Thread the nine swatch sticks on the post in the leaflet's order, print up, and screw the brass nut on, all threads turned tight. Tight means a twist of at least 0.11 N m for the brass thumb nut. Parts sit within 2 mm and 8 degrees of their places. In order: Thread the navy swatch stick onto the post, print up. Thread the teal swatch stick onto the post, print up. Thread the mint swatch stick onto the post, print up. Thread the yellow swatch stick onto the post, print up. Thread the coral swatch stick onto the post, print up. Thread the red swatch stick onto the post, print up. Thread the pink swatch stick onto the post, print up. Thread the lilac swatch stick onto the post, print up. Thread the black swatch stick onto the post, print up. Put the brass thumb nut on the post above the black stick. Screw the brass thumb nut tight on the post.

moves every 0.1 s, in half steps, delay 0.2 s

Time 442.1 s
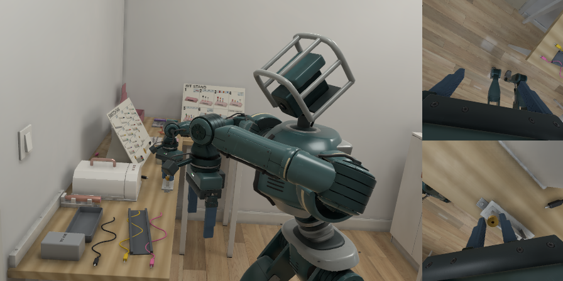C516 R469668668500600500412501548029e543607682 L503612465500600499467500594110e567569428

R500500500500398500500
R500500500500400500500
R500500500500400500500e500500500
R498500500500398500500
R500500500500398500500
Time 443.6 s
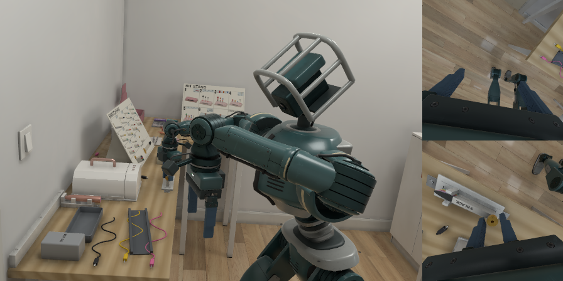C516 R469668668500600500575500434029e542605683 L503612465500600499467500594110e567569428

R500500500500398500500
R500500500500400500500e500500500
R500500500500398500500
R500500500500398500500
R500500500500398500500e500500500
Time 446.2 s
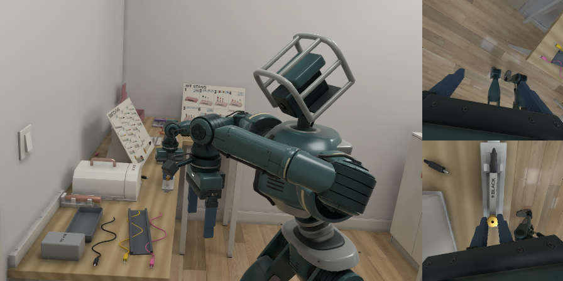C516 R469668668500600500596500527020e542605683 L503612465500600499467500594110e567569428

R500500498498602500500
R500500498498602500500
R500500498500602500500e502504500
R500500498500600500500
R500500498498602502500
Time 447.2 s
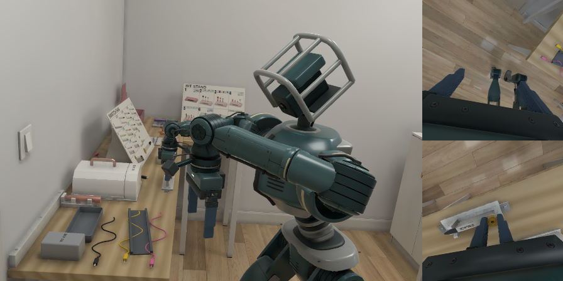C516 R469668668500600500481500402020e542605683 L504612465500600499467500594110e567569428

R500500498498602500500
R500500498498602502500
R500500498498602502500e504506500
R498500498498602500500
R498500498498602500500
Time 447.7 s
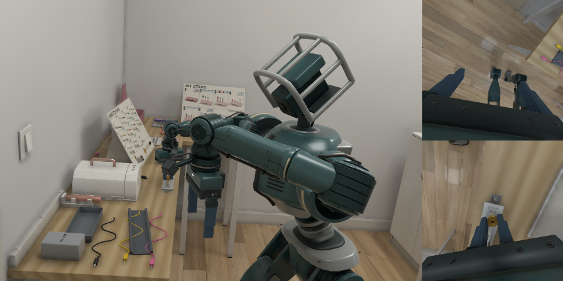C516 R469668668500600500408500460020e543606683 L503612465500600499467500594110e567569428

R500500498500600500500e502504500
R500500498500578500500
R500500500498538500500
hold
hold
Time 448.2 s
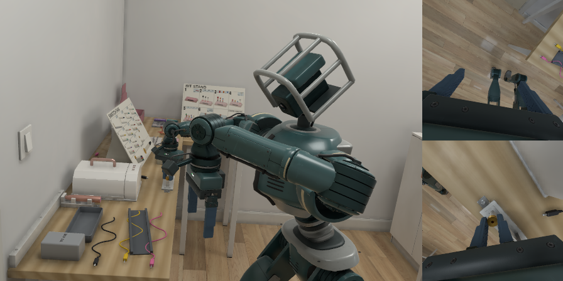C516 R469668668500600501411500546020e542607682 L503612465500600499467500594110e567569428

R498500498500542500500
R498500498500578500500e500502500
R500500498500558502500
hold
R500500500498502500500
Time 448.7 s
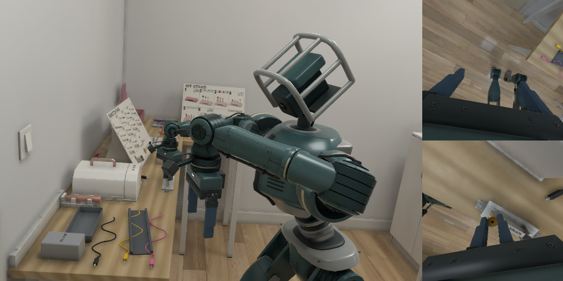C516 R469668668501600500432500573020e542607682 L504612465500600499467500594110e567569428

hold
hold
R500500498500500500510
R500500498500500500509
hold
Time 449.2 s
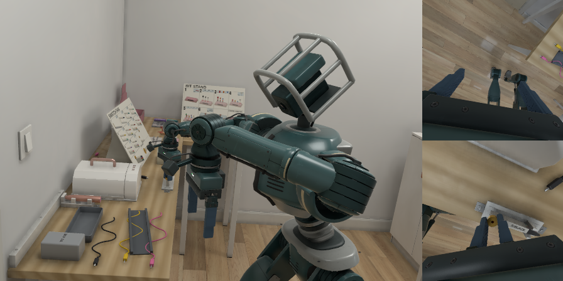C516 R469668668500600500439500579020e543607682 L503612465500600499467500594110e567569428

hold
R500500502500492500500
R500500502500458500500
R500500500500420500500e500500500
R500500500500402500500
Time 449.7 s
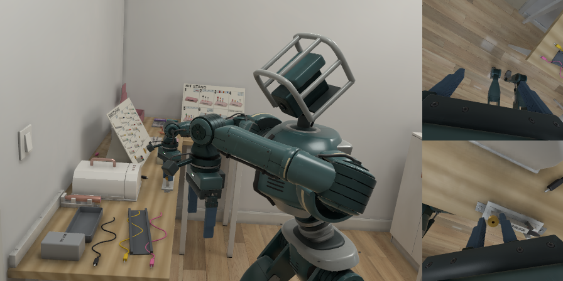C516 R469668668500600500437500577029e543607682 L503612465500600499467500594110e567569428

R500500500500398500500e500500500
R500500500500398500500
R500500500500398500500e500498500
R500500500500398500500
R498500500500398500500e500500500
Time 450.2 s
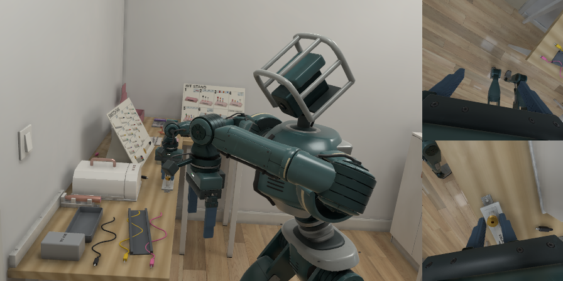C516 R469668668500600500400500501029e543606682 L503612465500600499467500594110e567569428

R500500500502398500500
R500500500500400502500
R500500500500400500500e500500500
R500500500500398500500
R500500500500398500500
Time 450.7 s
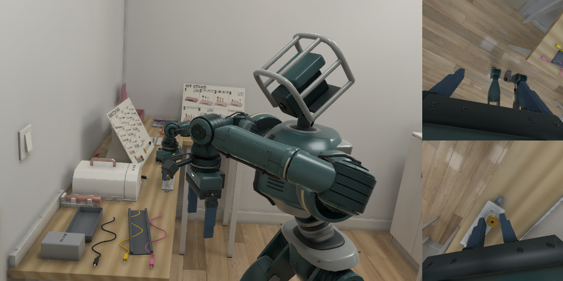C516 R469668668500600500442500418029e542605683 L503612465500600499467500594110e567569428

R500502500502398500500e500500500
R500500500500398500500
R500500500500400500500
R500500500500400500500e500498500
R500500500500398500500
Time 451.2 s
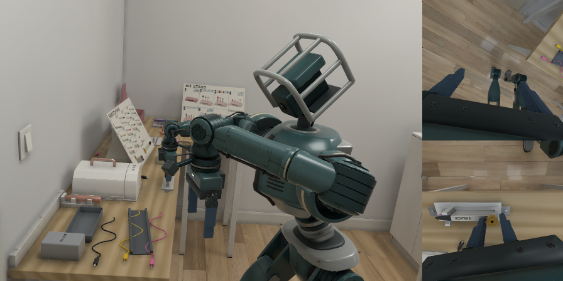C516 R469669668500600500526500403029e542605683 L503612465500600499467500594110e567569428

R500500500500398500500e502504500
R500500500502398500500
R500500500502398500500
R500500500500398500500e500498500
R500500500500398500500
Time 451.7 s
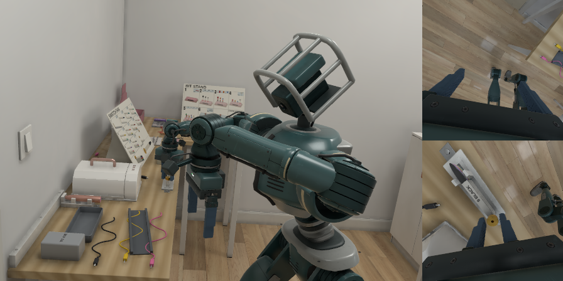C516 R469669668500600500597500476029e542605683 L503612465500600499467500594110e567569428

R500500500500398500500
R500500500500398500500e500500500
R500500500500400500500
R500500500502400500500e500500500
R500500500502406500500
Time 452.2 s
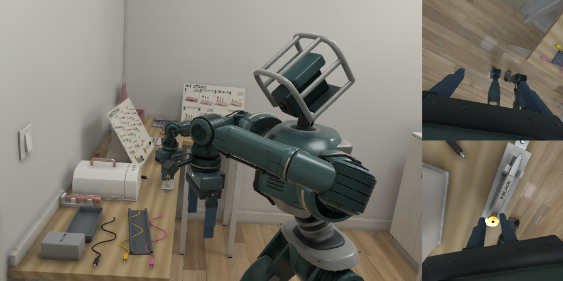C516 R469669668500600500574500567029e542604683 L503612465500600499467500594110e567569428

R500500500500442500500
R500500500500480500500
hold
hold
R500500500500500498484
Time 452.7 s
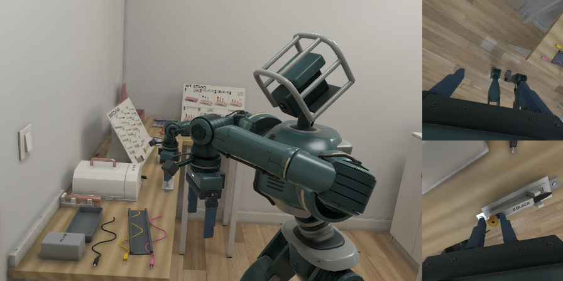C516 R469669668499600500520500598029e542604683 L503612465500600499467500594110e567569428

hold
R500500500500500500500
hold
R500500500500508500500
R500500500500544500500e502506500
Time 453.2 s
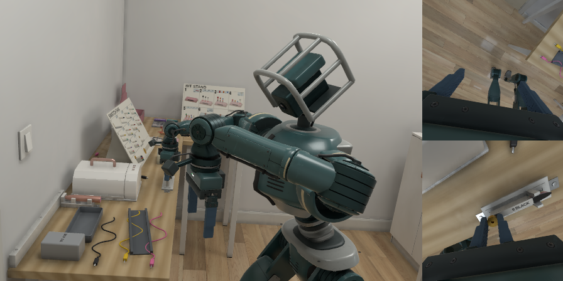C516 R469669668500600500519500598020e542603683 L503612465500600499467500594110e567569428

R500500500500582500490
R500500498500598500500
R500500498500600500500e502504500
R500500498498600502500
R500500498498602502500
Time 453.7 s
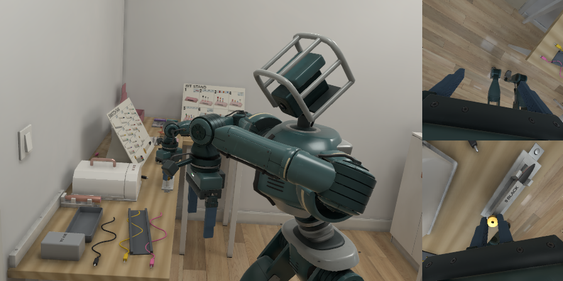C516 R469669668500600500572499569020e542604683 L503612465500600499467500594110e567569428

R500500498498602500500e502506500
R500500498498600500500
R500500498498600500500
R500500498498602500500
R500500498498602500500e502504500
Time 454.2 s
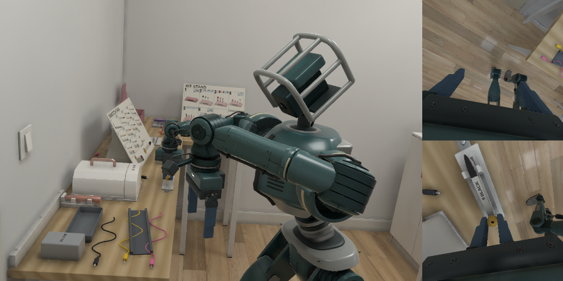C516 R469669669500600500598500480020e542605683 L503612465500600499467500594110e567569428

R500500498498600500500
R500500498500602502500e502506500
R498500498500602500500
R498500498498602500500
R498500498498602502500e504506500
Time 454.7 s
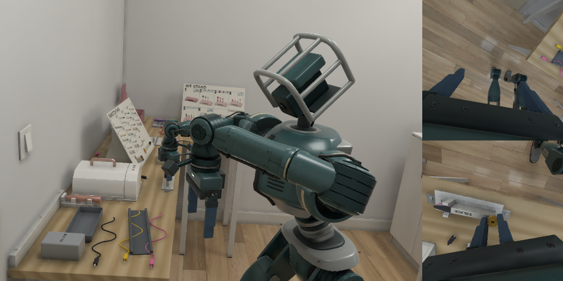C516 R469669668500600501538501408020e542605683 L504612465500600499467500594110e567569428

R500500498500602502500
R498500498498600502500
R498500498498602500500e502506500
R498500498498602500500
R500500500498602502500
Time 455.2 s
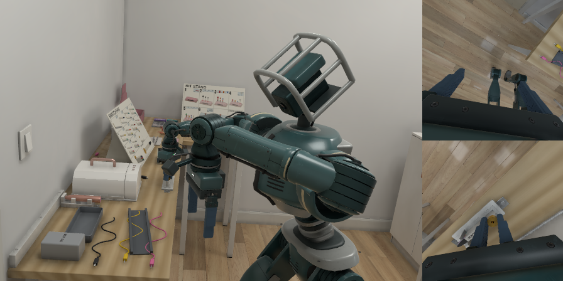C516 R469669668500600500446500416020e542605683 L503612465500600499467500594110e567569428

R500500500500602502500e502504500
R498500500498602500500
R498500498498602500500
R498500498500602500500e502504500
R500500500500594500500
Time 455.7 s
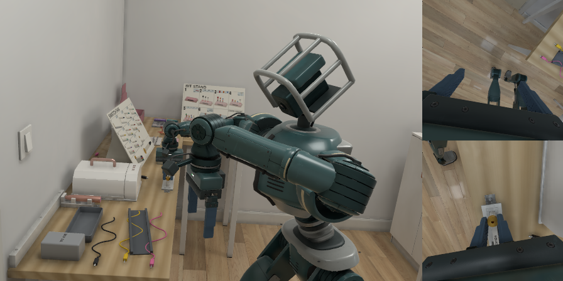C516 R469669668500600500400500498020e542606682 L504612465500600499467500594110e567569428

R500500500498558502500
hold
R500500500500502500500
hold
R500500498500508500500
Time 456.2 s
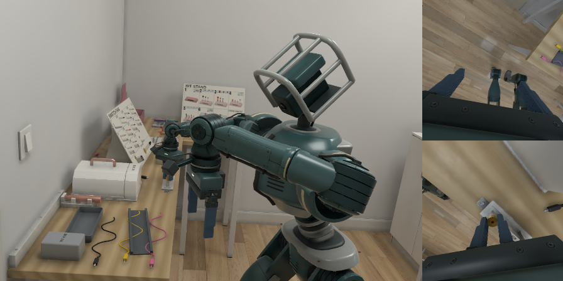C516 R469669668500600500413500550020e543607682 L503612465500600499467500594110e567569428

R500500498500544500500
R500500500500574500500e502506500
R500500500500554500500
hold
hold
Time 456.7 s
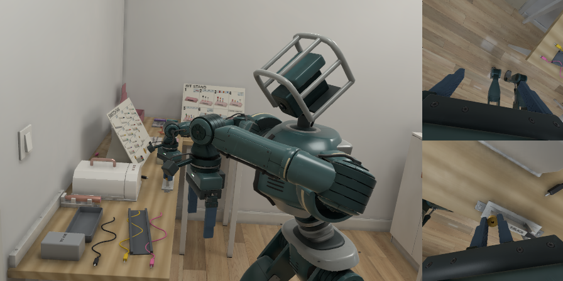C516 R469669668500600500436500577020e543607682 L503612465500600499467500594110e567569428

R500500500498500500500
hold
R500500498500500500500
hold
hold
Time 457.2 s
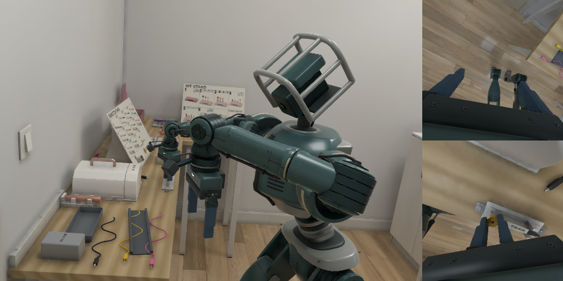C516 R469669668500600500439500579020e543607682 L503612465500600499467500594110e567569428

R500500500500500500510
R500500500500500500509
hold
hold
R500500500500494500500
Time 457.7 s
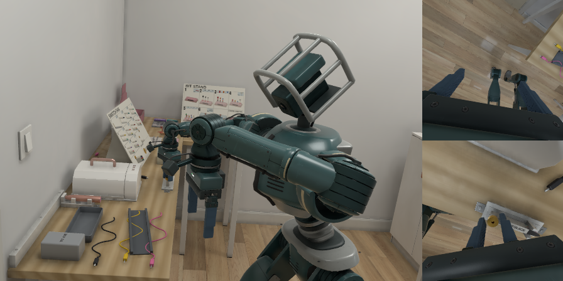C516 R469669668500600500439500579029e543607682 L503612465500600499467500594110e567569428

R500500500500458500500
R500500500500418500500
R500500500500402500500e500500500
R500500500500398500500
R500500500500398500500e500500500
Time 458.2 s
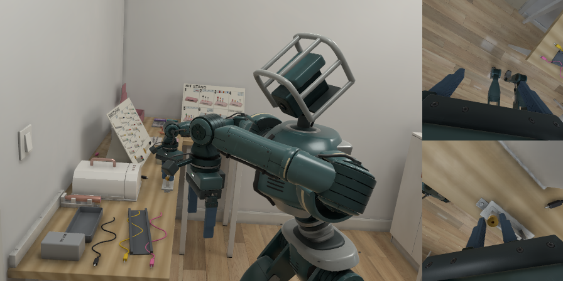C516 R469669668500600500417500556029e543606682 L503612465500600499467500594110e567569428

R500500500500398500500
R498500500500400500500e500500500
R500500500502398500500
R500500500502398500500
R500500500500400500500e500500500
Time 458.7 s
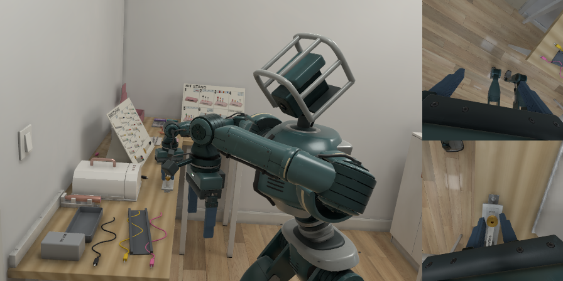C516 R469669668500600500411500454029e542606682 L503612465500600499467500594110e567569428

R500500500500400500500
R500500500500398500500
R500500500500398500500e502502500
R500500500500398500500
R500500500500400500500
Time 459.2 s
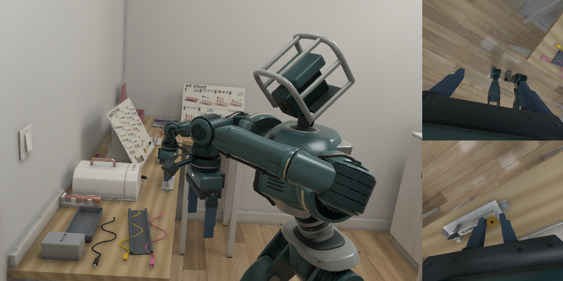C516 R469669668500600500488500401029e542605683 L503612465500600499467500594110e567569428

R500500500502398500500e500500500
R500500500502398500500
R500500500500398500500
R500500500500398500500e500500500
R500500500500400500500
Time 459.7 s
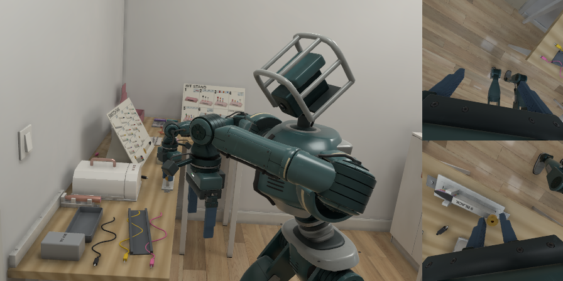C516 R469669668500600500568500426029e542605683 L503612465500600499467500594110e567569428

R500500500500398500500
R500500500500398500500e500498500
R500500500502400500500
R500500500502400500500e500500500
R500500500500398500500
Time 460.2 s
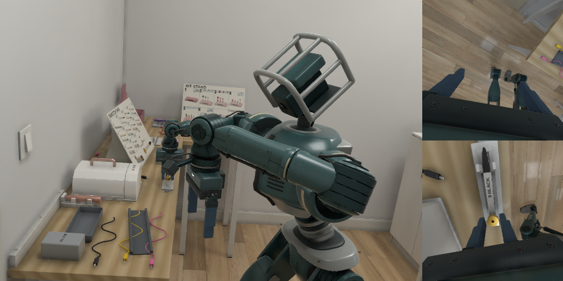C516 R469669668500600500597500524029e542604683 L503612465500600499467500594110e567569428

R500500500500398498500
R500500500502398500500e500498500
R500500500500406500500
R500500500500442500500
R500500500500480500500
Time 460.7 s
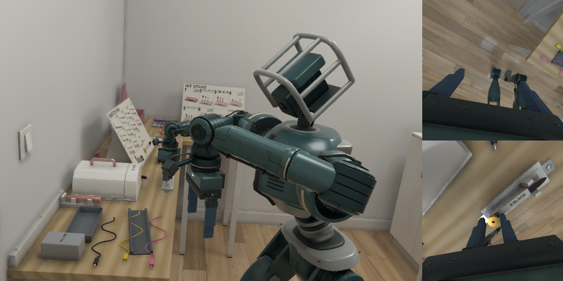C516 R469669668500600500544500590029e542604683 L503612465500600499467500594110e567569428

hold
hold
R500500500500500500484
hold
hold
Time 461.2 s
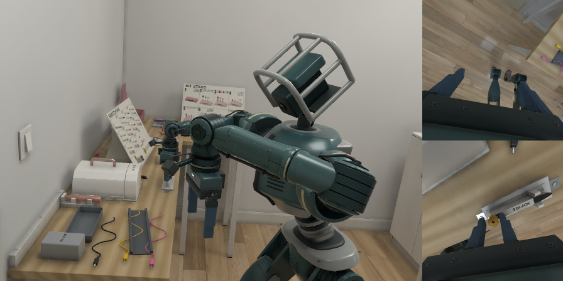C516 R469669668500600500520500598029e542603683 L503612465500600499467500594110e567569428

hold
R500500500500508500500
R500500500500544500500e502506500
R500500500500582500490
R500500500500598500500
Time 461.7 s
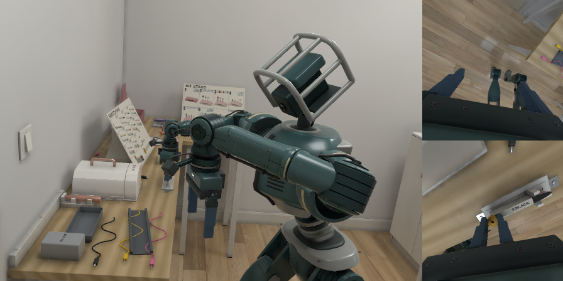C516 R469669668500600500526500597020e542603683 L503612465500600499467500594110e567569428

R500500500500600500500e502506500
R500500498498602500500
R500500498498600500500
R500500498498602500500e502504500
R500500498498602500500
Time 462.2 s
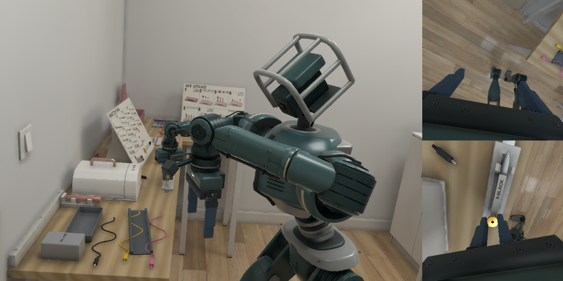C516 R469669669500600500593500536020e542605683 L503612465500600499467500594110e567569428

R500500498498602500500
R500500498498600500500e500500500
R500500498500600500500
R500500498500602500500e502506500
R500500498498602502500
